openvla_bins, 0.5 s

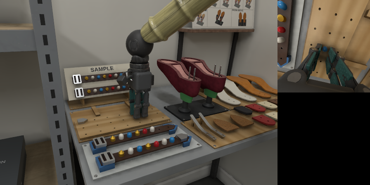R 0 65 697, -1 94 34, -42 -31 85, 24. Camera 325, 2 -94 -35

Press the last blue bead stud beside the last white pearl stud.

128 131 129 128 128 128 55
